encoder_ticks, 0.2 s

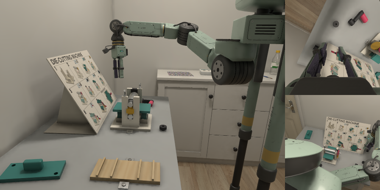R joints 66 110 -93 75 -61 97 -32, 735 -236 918, -9 13 -99, -66 74 15, 36. Torso joints 589. Base. Camera 378 780 1118, 21 -94 -28, -97 -23 2
2795,3304,994,2903,1348,3146,1688,36,589,0,0,2048

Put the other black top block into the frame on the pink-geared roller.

2741,3291,958,2792,1353,3133,1820,36,589,0,0,2048
